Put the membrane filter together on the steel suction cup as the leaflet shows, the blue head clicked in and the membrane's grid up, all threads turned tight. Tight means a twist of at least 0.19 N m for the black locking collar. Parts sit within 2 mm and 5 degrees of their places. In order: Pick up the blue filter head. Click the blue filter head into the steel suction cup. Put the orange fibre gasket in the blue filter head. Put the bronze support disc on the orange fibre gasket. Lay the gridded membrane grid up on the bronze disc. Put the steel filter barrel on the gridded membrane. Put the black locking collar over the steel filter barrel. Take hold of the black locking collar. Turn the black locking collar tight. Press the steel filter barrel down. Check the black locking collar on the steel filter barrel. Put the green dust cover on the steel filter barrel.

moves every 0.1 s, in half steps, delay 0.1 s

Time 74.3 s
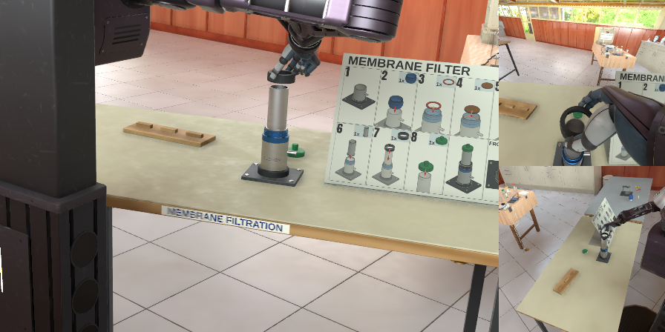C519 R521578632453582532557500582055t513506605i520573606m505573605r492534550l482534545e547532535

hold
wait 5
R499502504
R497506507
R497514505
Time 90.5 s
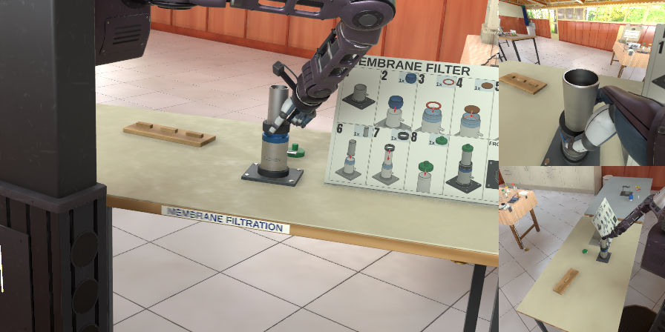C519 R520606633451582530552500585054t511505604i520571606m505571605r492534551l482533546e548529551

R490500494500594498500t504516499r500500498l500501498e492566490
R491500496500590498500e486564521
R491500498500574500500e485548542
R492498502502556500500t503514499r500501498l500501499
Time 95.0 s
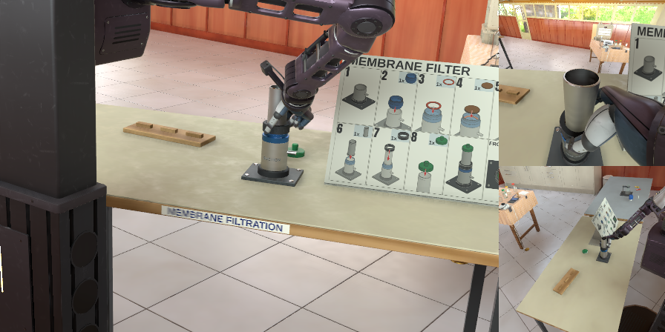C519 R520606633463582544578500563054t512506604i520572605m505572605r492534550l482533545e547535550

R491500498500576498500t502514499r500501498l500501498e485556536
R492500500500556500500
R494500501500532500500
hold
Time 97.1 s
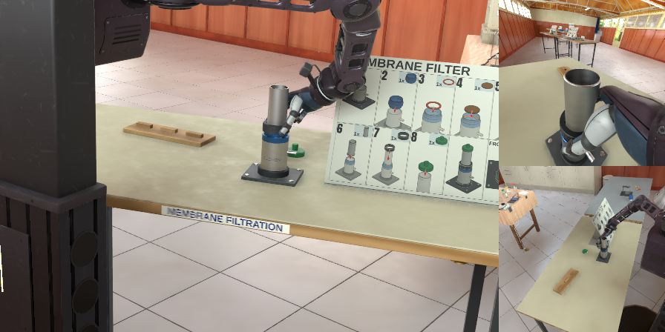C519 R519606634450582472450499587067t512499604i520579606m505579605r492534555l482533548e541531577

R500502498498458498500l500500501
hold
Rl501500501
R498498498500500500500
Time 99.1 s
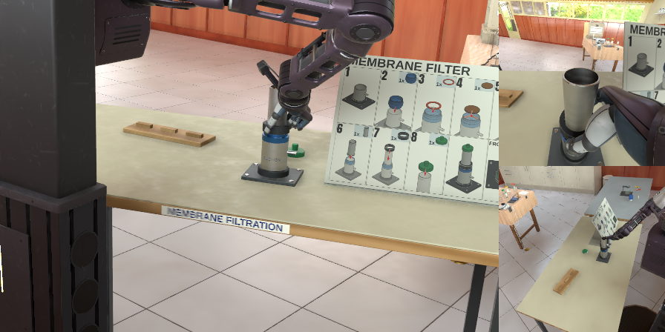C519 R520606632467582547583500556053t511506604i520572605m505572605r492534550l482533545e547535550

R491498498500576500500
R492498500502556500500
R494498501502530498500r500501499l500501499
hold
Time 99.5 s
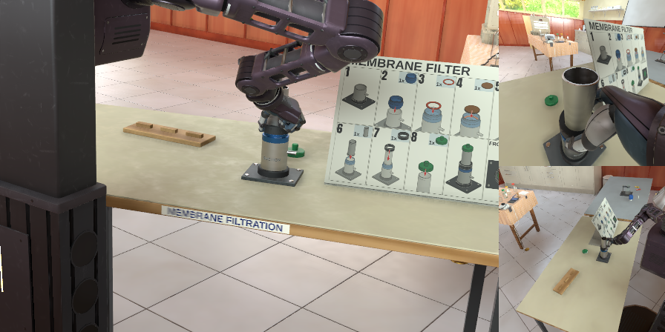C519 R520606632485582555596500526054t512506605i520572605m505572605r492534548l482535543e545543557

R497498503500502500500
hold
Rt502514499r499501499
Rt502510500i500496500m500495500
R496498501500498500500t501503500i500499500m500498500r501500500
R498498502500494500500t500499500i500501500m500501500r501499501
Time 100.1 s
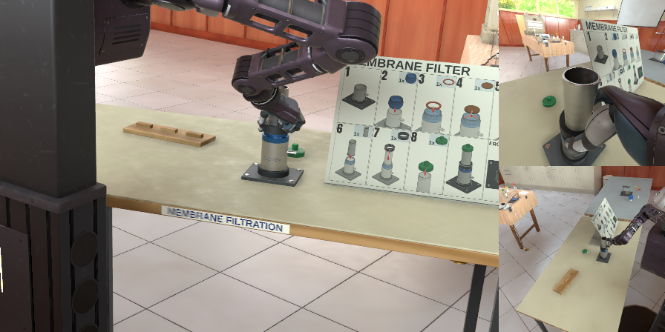C519 R520606632485582555597500525054t511506605i520573605m505572605r491535547l482535543e545543558

R498500502500482500500t500497500i500503500m500503500e506484489
R500500502500464498500t500495500i500505500m500505500
R505500503500434500500t501495500i500505500m500506500r499500503l500499503
R507500505500406500500m500504500r499499503e515448448
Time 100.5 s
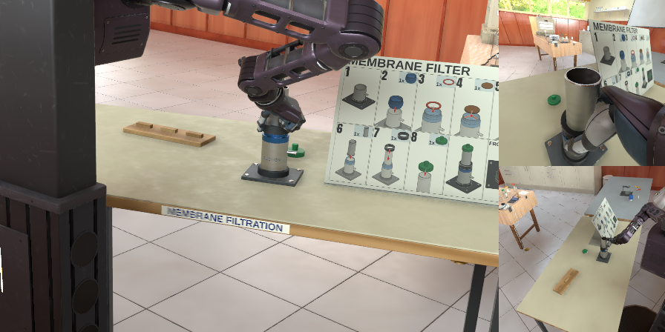C519 R519607633475582551590500543062t511502605i520577606m505577605r492534548l482535543e546539552

R507500505500390500500l500498505
R503498505500386500500t501500500r500501503l500500503
R502496510500386500500t501500500r500501503
R503494512500386500500r500500503l500500501e488482587
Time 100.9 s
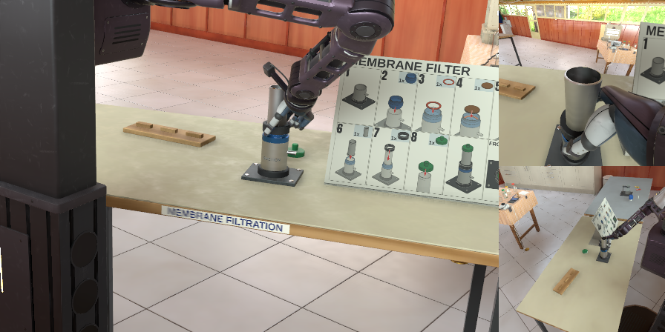C519 R520607633446582520534500594067t512500605i520579605m505580605r492534552l482534548e548528556

R500496510500388500500m500499500r500499502e480520586
R497502505498390498500e469542599
R495502503498404500500r500500501l501500501
R493496506498424500500l501499501
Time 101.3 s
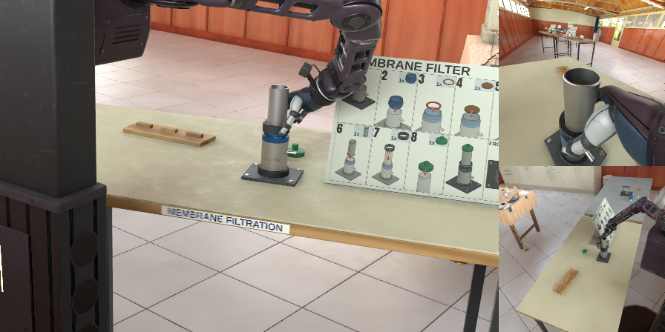C519 R520607634448582476457500590067t513500605i520579605m505579605r492533555l481533549e542534575

R493496504498458500500l501500501
R496498499500484500500l500500501
hold
hold
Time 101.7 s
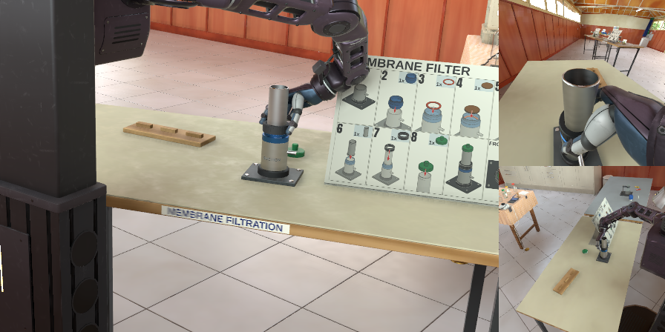C519 R520606634456582463435500576067t513500605i520579605m505579605r492534555l482533550e538536582

hold
hold
R496500501500502500500t500512500i500489500m500488500
R498500498500506500500
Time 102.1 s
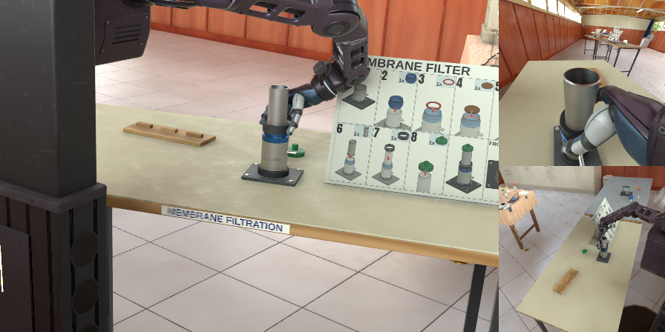C519 R520607634456582463435500576061t513502605i520576606m505576605r492534555l482533550e538536582

R500498498500520500500t500511500i500489500m500490500
R499498496500536498500t500501500i500501500m500499500
R501498494500560498500t501507500i499500500m500497499r500500499l500500499
R502500491500580500500t502513500i499497500m500495499r500500497l501500498
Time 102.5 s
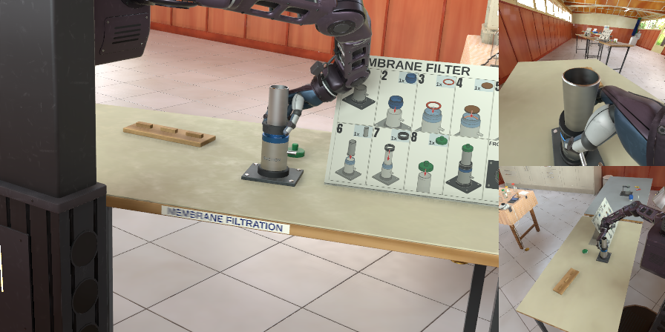C519 R520607634449582474456501590055t512504605i520573606m505572606r492534555l482533550e543533573

R500498490500592500500t502514500i499495500m500494499
R498498490500596500500i500494500m500492499l501500498
R496498493502596500500r500500498l500500498
R494498493502594500500r500500498l500500498
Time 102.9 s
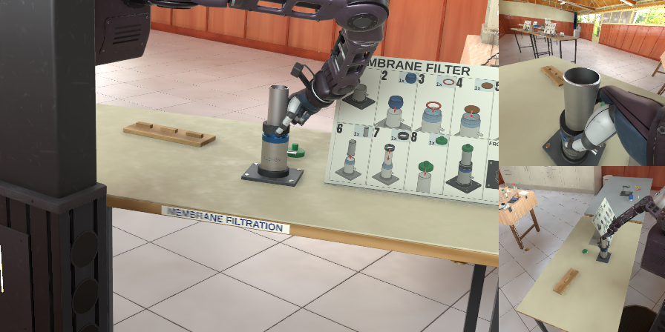C519 R520607633443582507513500599054t512506605i520572606m505572605r492534553l483533548e548528555

R492498493502594502500r500500498l500500498e502526452
R492500493500594500500e497548468
R492500493498594500500t503514499r500500498l500500498
R490500494500590500500
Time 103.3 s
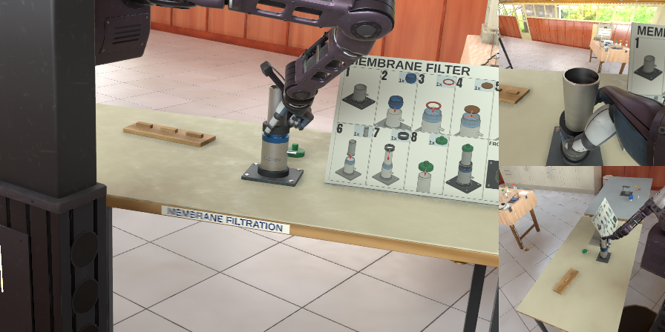C519 R520607633460582541572500569054t512505605i520572606m505572605r492533550l482533546e547536550

R489500496500576500500
R492498500500556500500i499495500r500501498l500501499
R494498499500532500500
hold
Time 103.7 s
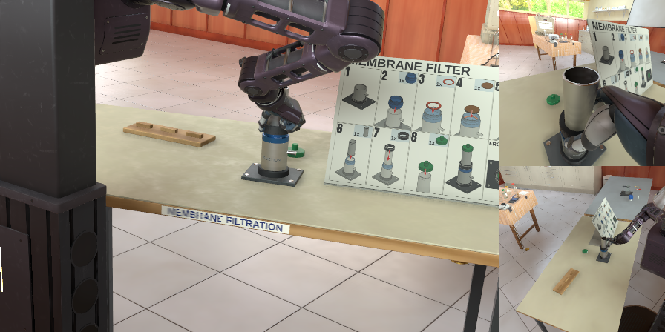C519 R520607632484582555596501527054t512506605i520572606m505572605r492534548l482534544e545543557

hold
Rr499501499l500501499
Rt502510500i499496500m500494499r500501500
R496498501500498500500t501503500i500499500m500498500l501500500e501494504
R498498500500494500500t500499500i500501500m500501500r500499500l500499501
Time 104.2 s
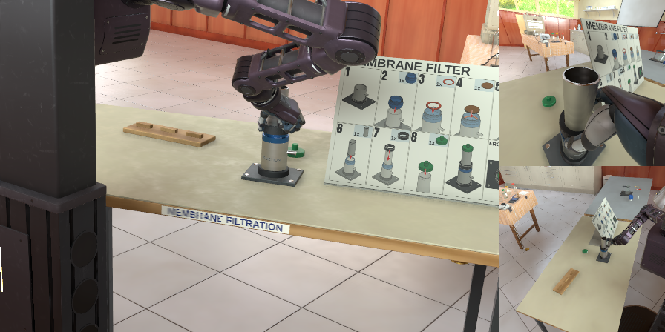C519 R520607632485582555597500526054t513505605i520572606m505572605r492535547l482535543e545543558

R498498502500482500500t500497500i500503500m500503500r500499500
R500498502500464500500t500495500i500505500m500505500
R503500503500434500500t500495500i500506500m500506500r500500503l500500501e514464450
R505500505500404500500i500503500m500504500l501499504
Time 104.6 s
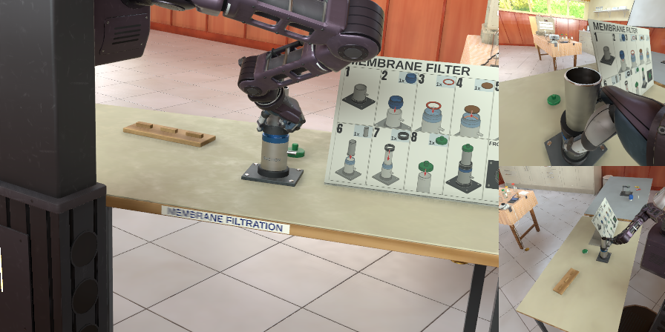C519 R519607633475582551590500543063t512502605i520577606m505577606r492534548l481534544e546539552

R505500505500388500500t500499500r500500506e511442477
R506498507502388500500
R504496509502386500500r500500504l500500501
R501494512500386500500l500500501e489480588
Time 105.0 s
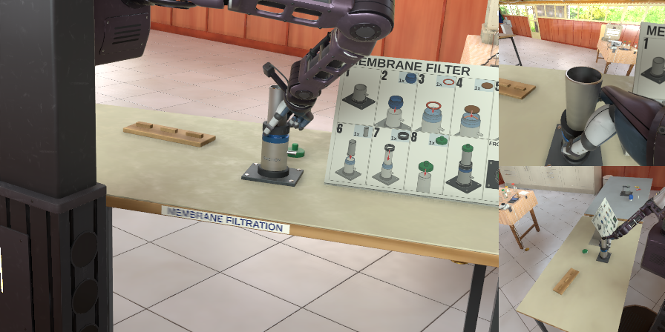C519 R520607633446582520535499594067t512499605i520579606m505579606r492534554l482533548e548529555

R500494510498386500500l500500501e480518595
R499500504496390499500l500500501e469542601
R497502503498406498500l500500501
R493498506500426500500l500500501
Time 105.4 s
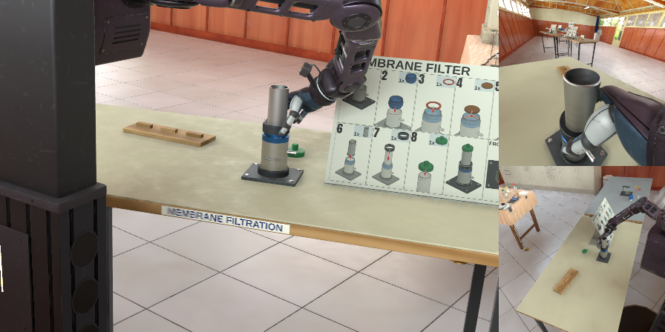C519 R520607633448582475457500590067t512500605i520579606m505579606r492534555l482533549e542534575

R493496504500456500500
R494498501
hold
hold
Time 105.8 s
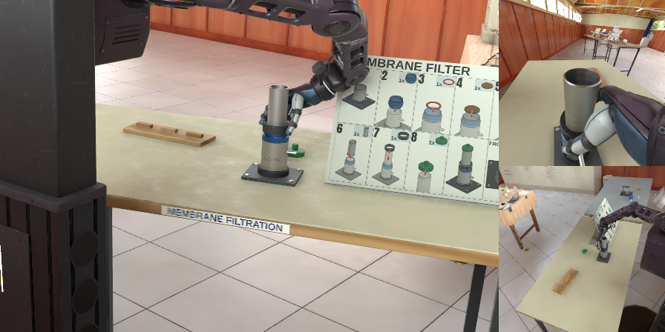C519 R520606634457582463435500576067t512500605i520579606m505579606r492534555l482533549e538536582

R498500500500500500500
Rt500505500i500496500m500495500
R498498500500502500500t500511500i500490500m500489500
R498498498500506500500t500511500i500490500m500488500
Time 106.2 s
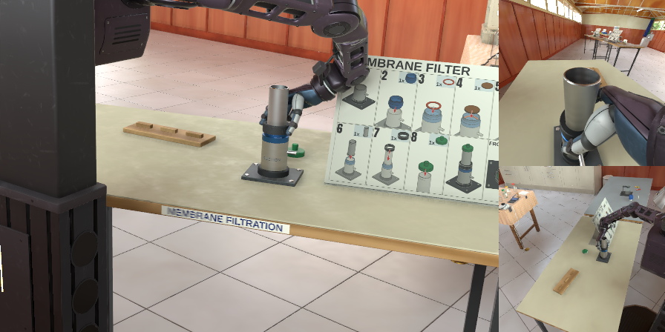C519 R520607634456582463435500576057t512504605i520574606m505574606r492534555l482533549e538536582

R498498498500518500500t500502500i500500499m500500499
R499500496500534500500t501504500i499501500m500500499
R501500494500560500500t502510500i499499500m500498499r500500498l501500498
R500500492500582500500t501512500i499496501m500495500
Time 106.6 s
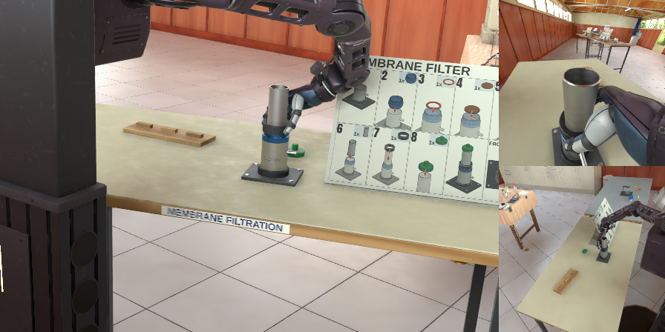C519 R520607634448582474456500590055t512505605i520573606m505573605r492534555l482533549e543534573

R500498490502592500500i500496500r500500497
R498498490502594500500t501513499i500494499m500492499l500500498
R494500493500594500500r500500498
R495500495500594500500i500494500r500500498l500500498
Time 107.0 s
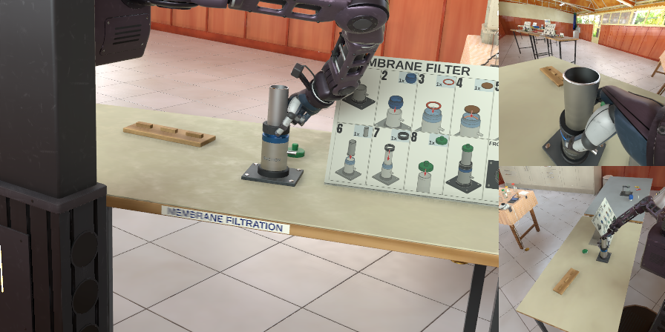C519 R520607633444582512521500598054t511506604i520572605m505572605r492534552l482533546e548529555

R493500495500594500500m500493499r500500498l500501498e501524459
R490500494500594498500
R490500494500592498500t503515500i500496500r500500498l500501498e492558493
R491500496500590500500
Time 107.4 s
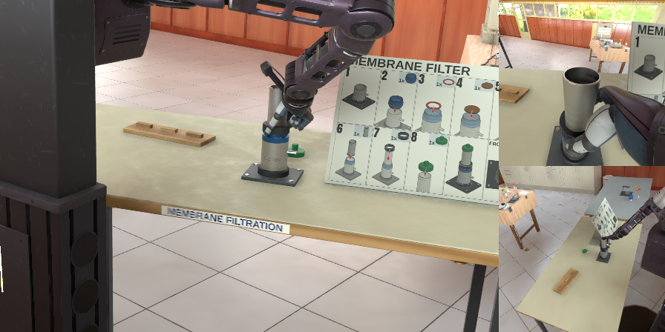C519 R520607633460582541572500569054t511506604i520572606m506572605r492534550l482534545e547536550

R491500498500576500500
R492500500502556498500t503513499i499495500r499501499l500501499
R494500501502530498500
hold
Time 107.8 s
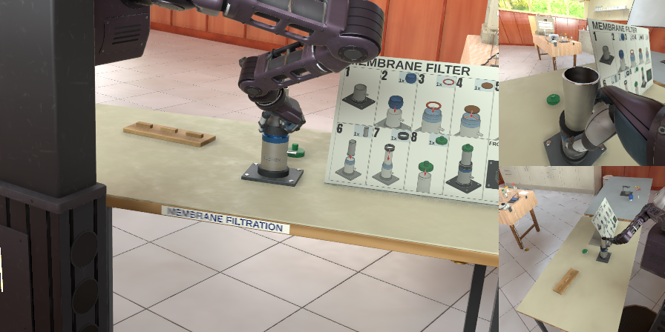C519 R520607632484582555596500527054t512506605i520573605m506572605r492534548l482535543e545544557

R496500501500502500500
Rr500501499
hold
Rt501510500i500496500m500495500
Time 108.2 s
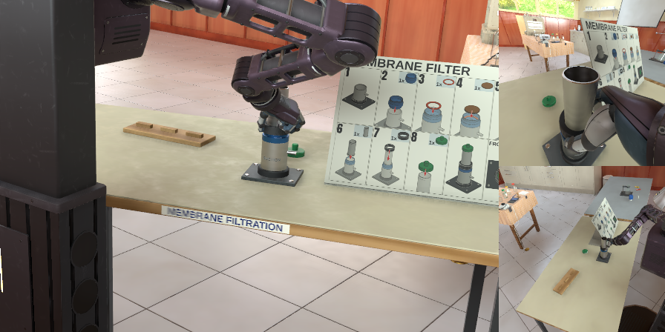C519 R520607632485582556597500525054t512506604i520573606m506572605r491536547l482535543e544544557

R498498502500498500500t500503500i500499500m500498500
R498498502500494500500t500499500i500501500m500501500r500499501
R498498502500482500500t500497500i500503500m500503500
R500500502500464500500t500495500i500505500m500505500e510474471
R505500503500434500500t501494500i500506500m500506500r500500502l500499503
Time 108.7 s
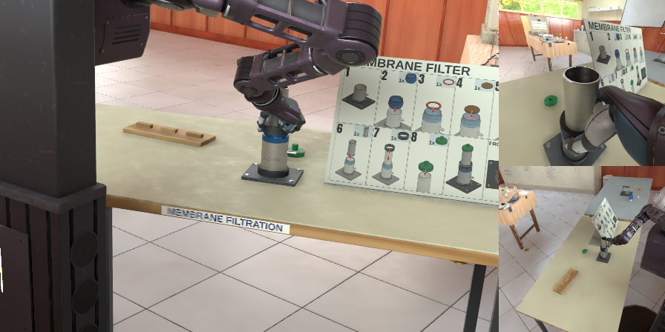C519 R519607633480582554594500534059t512504604i520575606m505575605r492535548l482535543e545542554

R505500505500404500500t501496500i500503500m500504500r500499505
R505498505500388500500l501498505
R506496507502386500500r500500503l500500503
R504494509502386500500r500500503l500500501e499448570
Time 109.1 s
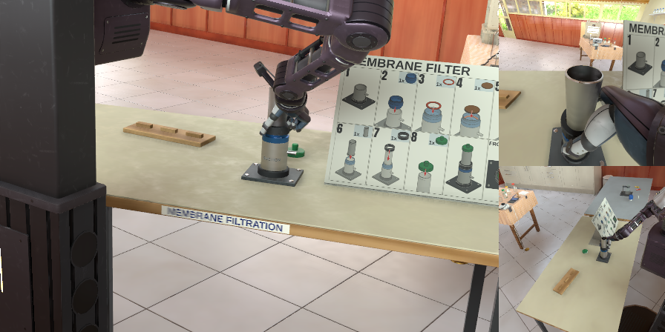C519 R520607633448582525543500590068t513499604i520579606m505580605r492534553l482533548e548531551

R503494512500386500500r500500502l500500501e489472590
R500498508498386498500t500501500r500500502e480514595
R497500507498392498500l500500501
R497500505498406498500l500500501
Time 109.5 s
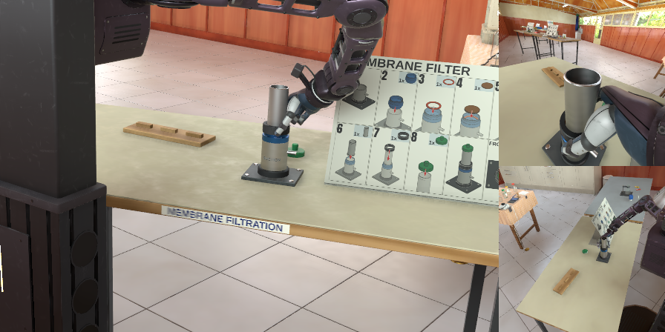C519 R520607633446582481465499594067t513500604i520579606m505580605r492534555l482534549e544531570

R493498506498424500500
R493498504498456500500
R494498499500484500500
hold
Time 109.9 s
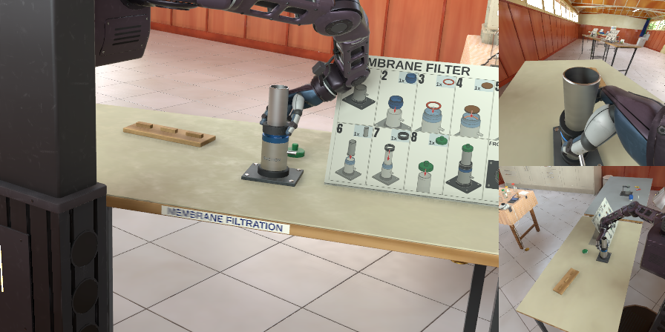C519 R520607634456582462435500576067t513500604i520579606m505580605r492534555l482534549e538535582

hold
hold
hold
R498500500500502500500t500512500i500489500m500488500l501499501
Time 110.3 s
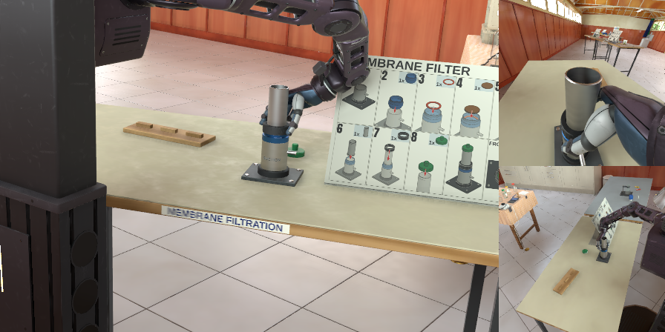C519 R520607633456582463435500576067t513500604i520579606m505580605r492534555l482534549e538535582

R498500500500506500500
R500500498500518500500t500511500i500490500m500489500
R499498496500534500500t500502500i500502500m500500499
R501498494500560500500t500508500i500501500m500499499r500500498l500500498
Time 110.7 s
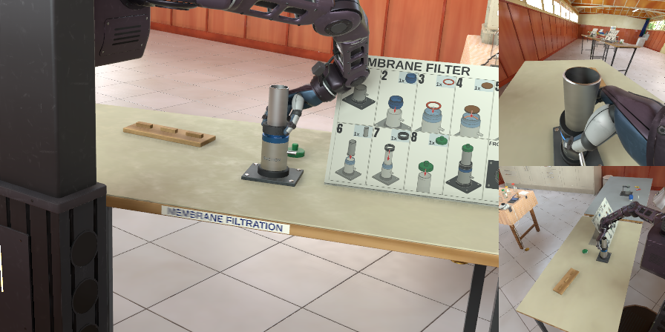C519 R520607634453582467442500581054t513505605i520572606m506572606r492534556l482533550e540534578

R502500491500582500500t501514500i499497500m499496499
R500498490500592500500t501513500r500500497l501500498
R498498492500594500500t501513499i499494500m500493499l501500498
R496500493500596500500i500493500m500492499r500500498
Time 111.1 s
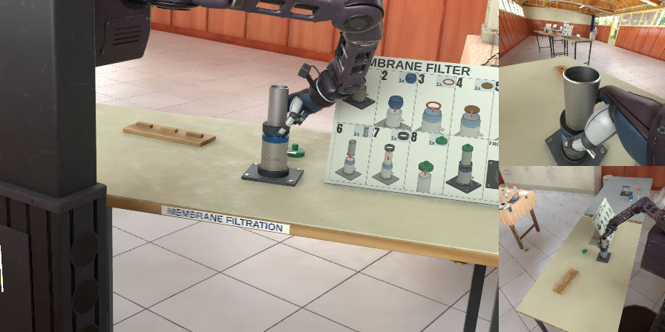C519 R520607633442582497495500600054t512507605i520573606m505574605r492534553l483533548e547529559

R494500493502596500500r500500498l500500498
R493498495502594498500r500500498l500500498
R492500493500594498500
R492500493500594500500r500500498l500500498
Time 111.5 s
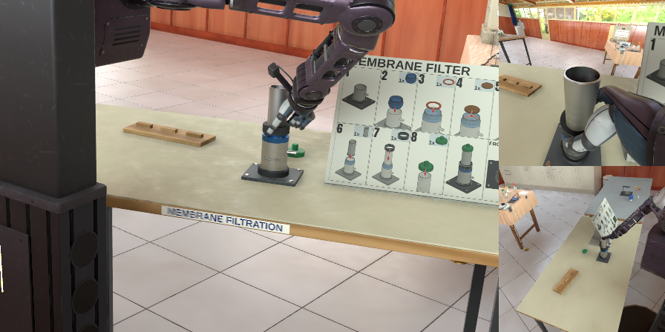C519 R520607633457582538566500575054t512506604i520572606m505573605r492533551l482533545e548533550

R491500496500590500500e487560523
R491500498500576500500e483560534
R491500498500556498500t502513499r500501498l500501499
R494500499500530498500
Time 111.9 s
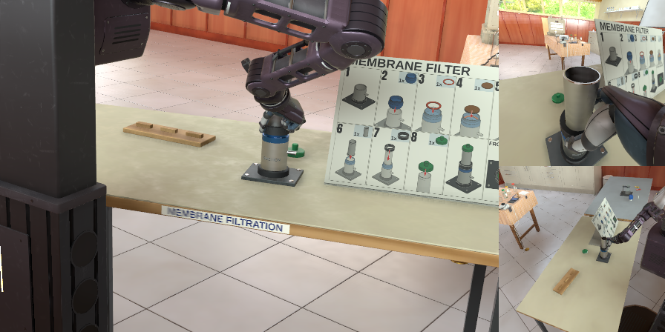C519 R520607632483582555595500530053t513507604i520573606m505573605r492534549l482533544e545544556

hold
R498498500
hold
Rr499501499l500501500
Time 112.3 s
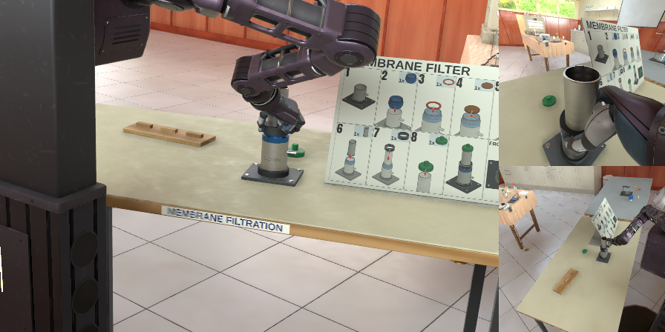C519 R520607632485582555597500526054t513507604i520573606m505573605r491535547l482535543e544545557

hold
Rt501507500i499497500m500497500
R498498500500498500500t501500500i501500500m500499500r501499501l500499500
R498498500500488500500t500498500i500502500m500502500
R500500502500476500500t500496500i500504500m500504500
R503500503500450500500t500493500i500507500m500506500r500500502l500500501
R505500505500418500500t500495500i500504500r500500503l501499504e515454448
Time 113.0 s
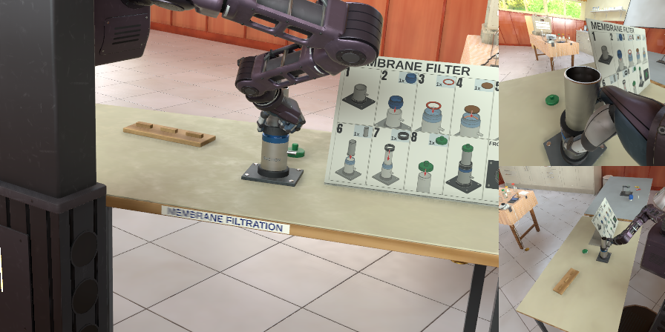C519 R520607633475582551590500543063t513502604i520577606m505577605r492534548l482534543e546542552

R505498505500394500500m500502500r500499503
R503498505500388502500r499500505
R504496509502386502500l500500501
R505494511502388502500l500500501e493452590
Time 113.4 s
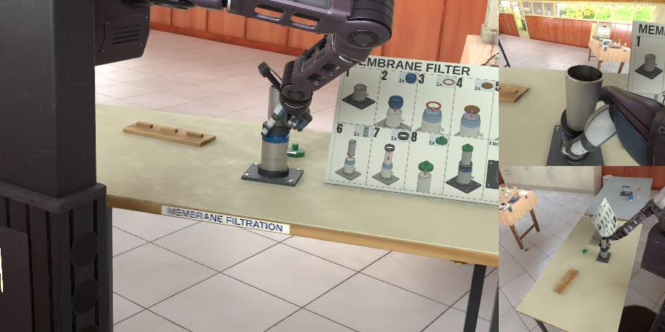C519 R520607633448582525544500590068t513499604i520579606m505579605r492534553l482533547e548530553

R503494512500384500500r500500502l500500501e484492594
R498498509498386498500l500500501e473534592
R497502505498396498500l500500501e462546598
R495498503498416498500l500500501
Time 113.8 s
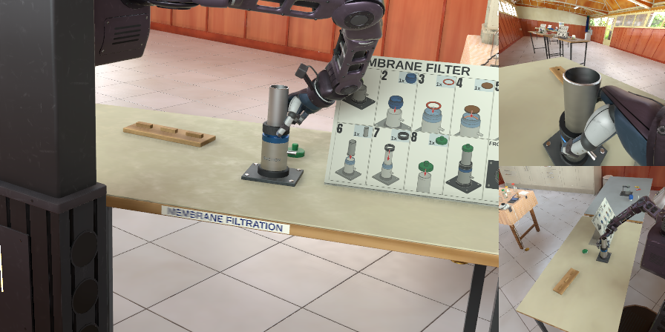C519 R520607634448582476457499590068t513499604i520579606m505579605r492534555l482533548e543533573

R493498504498442500500l500500502
R494498501500472500500
hold
hold
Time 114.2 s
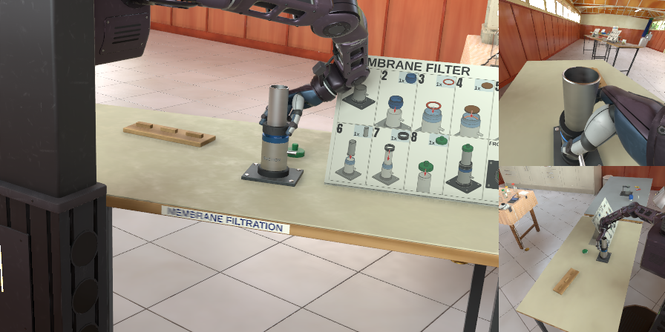C519 R520607634456582463435500576068t513499604i520579606m505579605r492534556l482533550e538536582

hold
hold
R496500501500502500500t500507500i499496500m500494500
R496500501500506500500t500513500i499490500m500488500
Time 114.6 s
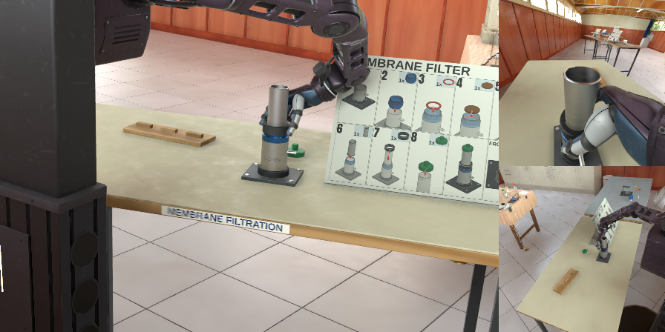C519 R520607634456582463435500576067t513499604i520579606m505579605r492534556l482533550e538536582

R498498498500518500500t500512500i500490500m500488500
R499498496500536500500t500499500i500491500m500495500
R501498494500560500500t501505500i500502499m500499499l501500499
R502500491500580500500t501511500i499501500m500497499r500500498l501500498
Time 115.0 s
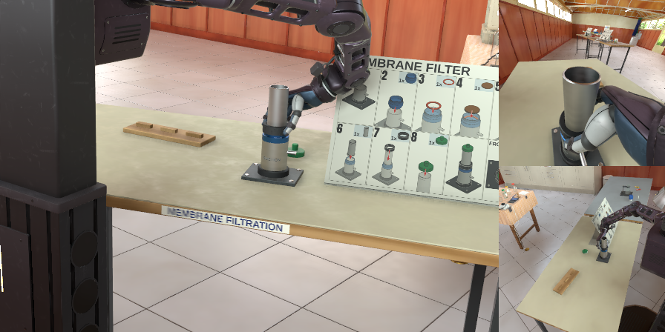C519 R520607634450582471450500586055t512503604i520571606m505571606r492534556l482533550e542534573

R501498487500592500500t502517499i499499500m500495499
R498498490500596500500t501515499i500496500r500500497l501500498
R496498493500596500500i500494500m500491499l501500498
R494498493502594500500r500500498
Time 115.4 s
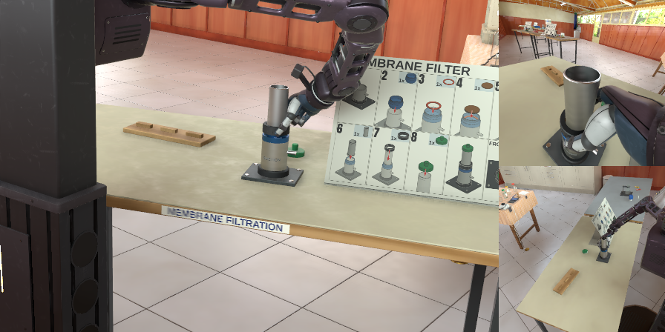C519 R520607633443582507513500599054t512507604i520573605m505573605r492534553l483533548e548529555

R493498495502594500500t503513500r500500498l500500498e502526452
R492500493500596500500r500500498l500500498
R492500493498594498500
R489500494500590498500t503515499r500500498l500501498
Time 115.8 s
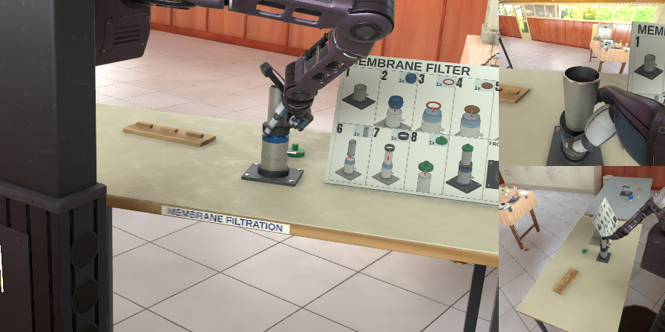C519 R520607633464582544578500563054t513506605i520572606m506572605r492533551l482533545e547536550

R489500498500576500500
R492500500500556500500
R494498499500530500500t502513499r500501498l500501499
hold
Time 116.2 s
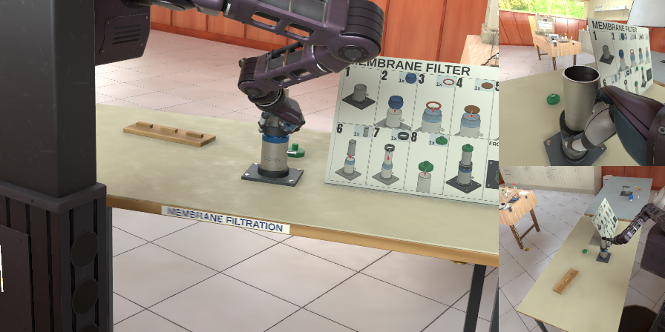C519 R520607632485582555597500526053t513507605i520573606m506573606r492534549l482534544e545544557

R496498501500502500500
hold
hold
R498498500500498498500t501510500i499496500m499493499r500501500
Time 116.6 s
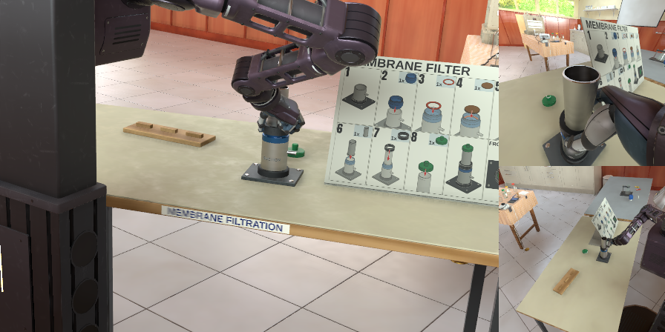C519 R520607632485582555597501525054t513507605i520573606m506573606r492534548l482535543e544544558

R498498500500494500500t501503500i500499500m500498500
R498498502500482500500t500499500i500501500m500501500r500499500e509482484
R500500502500464500500t500497500i500503500m501503500r500499500
R503500503500432500500t500495500i500505500m501505500
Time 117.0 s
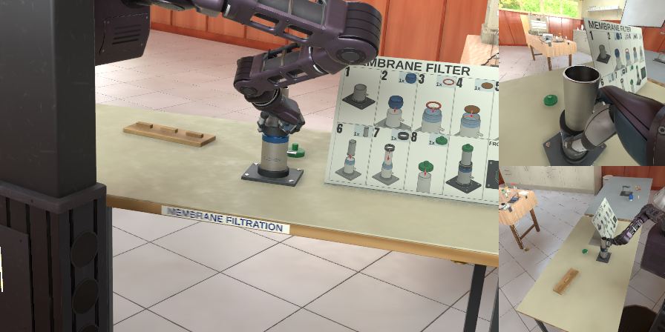C519 R519607633478582553592500538057t513505605i520575606m505575606r492534548l482535543e546541555

R505500505500404500500t500494500i500505500m500506500r500500503l500499501e515450448
R507498505500390500500t500496500i500502500m500503500r500499503l500499504
R506496507502388502500r500500506
R505496511502386502500
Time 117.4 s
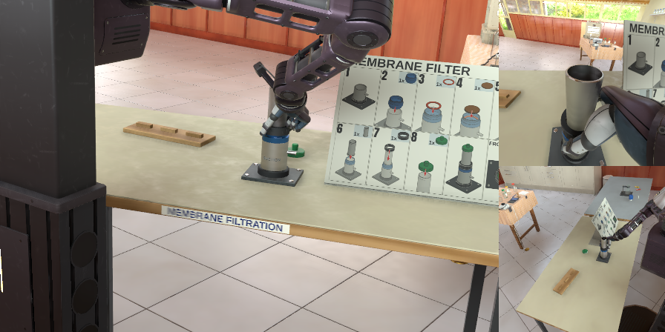C519 R520607633451582530553500585067t513499605i520579606m506579606r492533551l482533546e548531551

R503496512500386500500l500500501e489474588
R500494510500386498500r500500502l500500501e480516595
R497500507498390498500l500500501e467540601
R495502505498406498500l501499503
